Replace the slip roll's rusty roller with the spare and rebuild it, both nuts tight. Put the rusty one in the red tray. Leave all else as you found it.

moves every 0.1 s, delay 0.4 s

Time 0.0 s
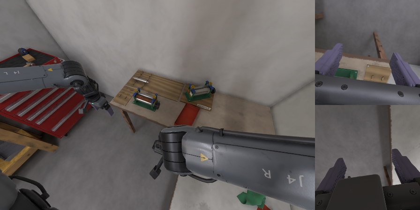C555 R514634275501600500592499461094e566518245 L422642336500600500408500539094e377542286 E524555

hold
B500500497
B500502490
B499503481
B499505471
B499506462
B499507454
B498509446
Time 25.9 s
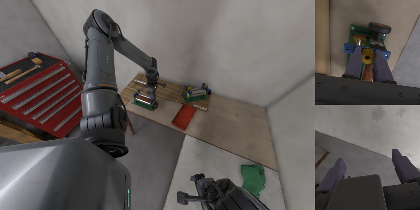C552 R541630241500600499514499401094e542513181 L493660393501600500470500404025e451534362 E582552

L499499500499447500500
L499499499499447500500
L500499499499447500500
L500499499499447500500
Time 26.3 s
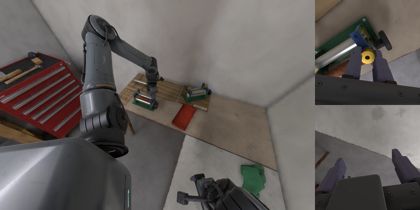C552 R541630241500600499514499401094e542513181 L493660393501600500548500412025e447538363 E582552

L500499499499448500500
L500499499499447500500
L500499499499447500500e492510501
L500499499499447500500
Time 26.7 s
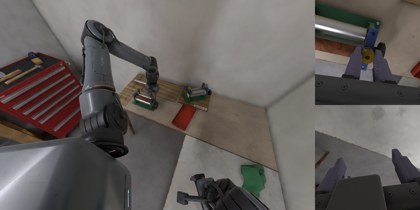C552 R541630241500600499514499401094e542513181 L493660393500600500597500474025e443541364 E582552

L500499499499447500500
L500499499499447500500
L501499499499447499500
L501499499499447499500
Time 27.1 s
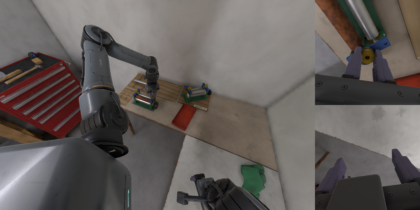C552 R541630241500600499514499401094e542513181 L493660393500600501586500552025e440545364 E582552

L501499500499447500500
L501499500499447500500
L501499500499447499500
L501499500499447499500
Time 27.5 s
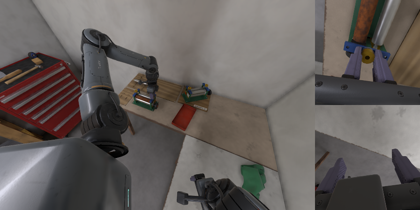C552 R541630241500600499514499401094e542513181 L493659393500600500522500598025e438548364 E582552

L501499500499447500500
L501499500499447500500e495508500
L500499500500447499500
L500499500500451500510
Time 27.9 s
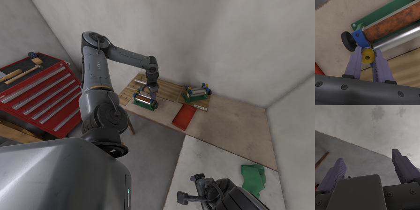C552 R541630241500600499514499401094e542513181 L493659393500600500445500583025e437550365 E582552

L500499501499469500500
hold
hold
hold
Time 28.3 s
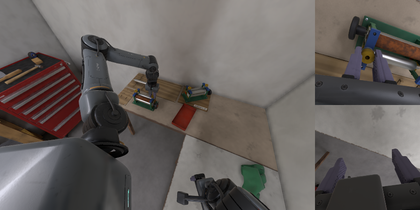C552 R541630241500600499514499401094e542513181 L493659393500600500402500519025e435553365 E582552

L500500500
hold
hold
hold
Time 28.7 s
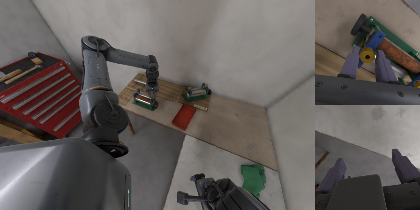C552 R541630241500600499514499401094e542513181 L493659393500600499400500501035e435554365 E582552

L500500500501522500500
L500500500501544500500
L500500500500552500500
L500500500500553500500
L500500500500553499500e502497500
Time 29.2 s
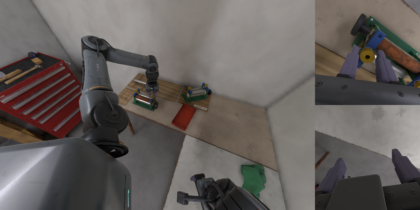C552 R541630241500600499514499401094e542513181 L493659393500600499400500506035e435554365 E582552

L500499500500553499500
L500499500500553500500
L500500500500553500500
L500500500500553500500
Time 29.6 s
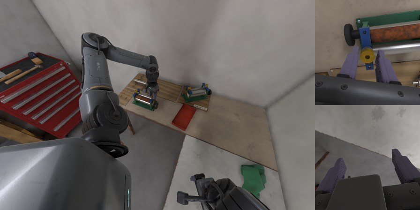C552 R541630241500600499514499401094e542513181 L493659393500600500434500575035e436551365 E582552

L500500500501553500500
L500500500501553499500
L500500500500553499500
L500500500500553500500e503496500
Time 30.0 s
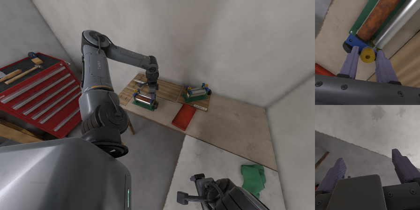C552 R541630241500600499514499401094e542513181 L493659393500600499508501600035e438549364 E582552

L500500500500553500500
L500500500500553500500
L500500500501553500500
L500500500501553499500
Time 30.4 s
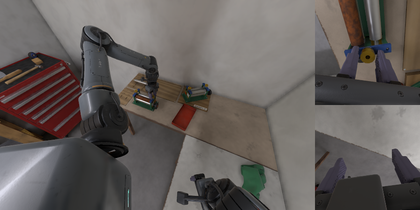C552 R541630241500600499514499401094e542513181 L493659393501600500577500563035e440546364 E582552

L500500500500553500500
L500499500500552500500
L500500500500552499500
L500500500500553500500
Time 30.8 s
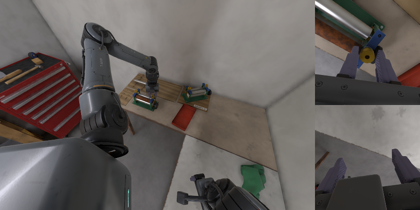C552 R541630241500600499514499401094e543514181 L493660393500600500599500488035e442543364 E582552

L500500500500553500500
L500500500500553499500e506493498
L500500500500553499500
L500500500501553500500
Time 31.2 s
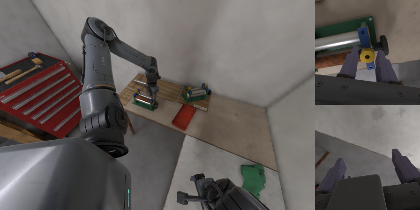C552 R541630241500600499514499401094e543514181 L493659393501600500561499420035e445539363 E582552

L500499500501553500500
L500500500500553500500
L500500500500553500500
L500500500500553500500
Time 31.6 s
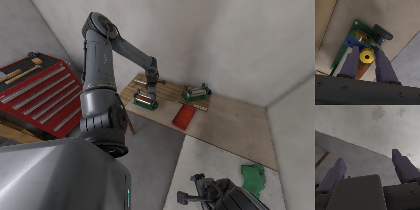C552 R541630241500600499514499401094e542513181 L493659393501600500484500401035e449536363 E582552

L500500500500549500500
L500500500500530500500
L500500500500510500500
hold
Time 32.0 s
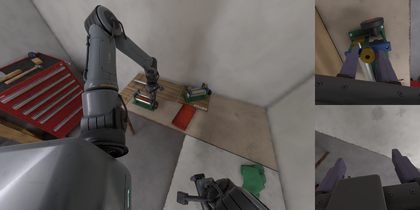C552 R541630241500600499514499401094e542513181 L493659393500600500418500443035e454531361 E582552

L500500500500500500465
L500500500
hold
hold
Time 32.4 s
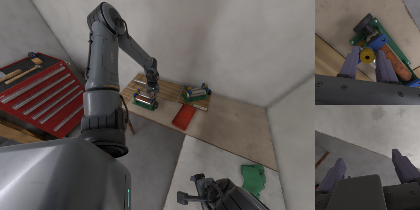C552 R541630241500600499514499401094e542513181 L493659393500600500403500477035e458529361 E582552

hold
hold
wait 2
L500500500500478500500
L500500500500455500500
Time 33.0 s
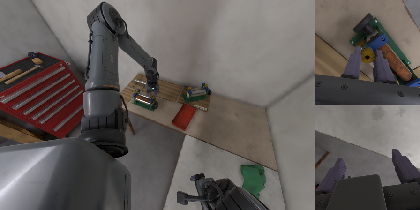C552 R541630241500600499514499401094e542513181 L493659393500600500403500477027e458529361 E582552

L500500500500447500500
L500500500500447500500e483511503
L500500500500448500500
L500500500500447500500
L500500500499447500500
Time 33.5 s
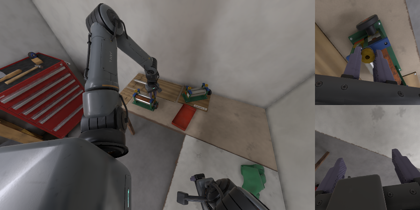C552 R541630241500600499514499401094e542513181 L493659393500600500416500446026e456531361 E582552

L500500500499447500500
L500500500500447500500
L500500500500447500500
L500500500499447500500
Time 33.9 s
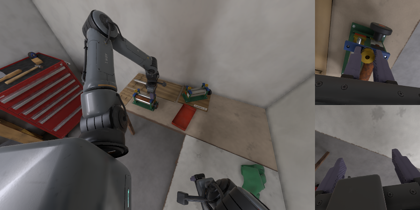C552 R541630241500600499514499401094e542513181 L493659393500600500480500402026e449535362 E582552

L500500500499447500500
L500500499500447500500
L500500499500447500500
L500500499499447500500
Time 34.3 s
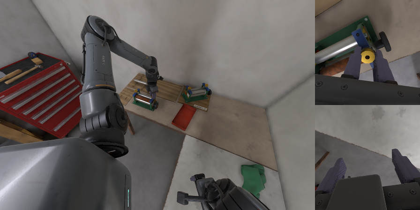C552 R541630241500600499514499401094e542513181 L493659393500600500557500418026e445539363 E582552

L500500499499447500500
L500500499499447500500
L500500499499447500500
L500500499499447500500
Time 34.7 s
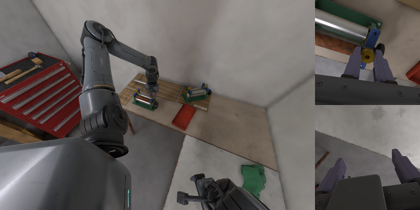C552 R541630241500600499514499401094e542513181 L493659393500600500599500484026e442542364 E582552

L500500499500447500500e493510501
L500500500499447500500
L500500500499447500500
L500500500499447500500
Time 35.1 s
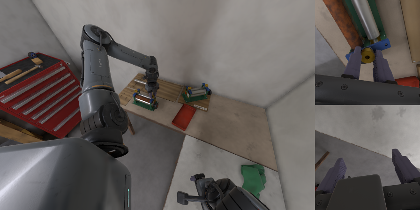C552 R541630241500600499514499401094e542513181 L493659393501600500580500560026e440545364 E582552

L500500500499447500500
L500500500499447500500
L500500500499447500500
L500500500499447500500
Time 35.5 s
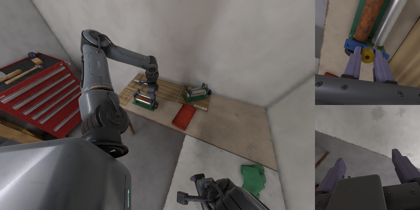C552 R541630241500600499514499401094e542514181 L493659393501600500512500599026e437549364 E582552

L500500500499447500500
L500500500499447500500
L500500500500451500510
L500500500500470500509
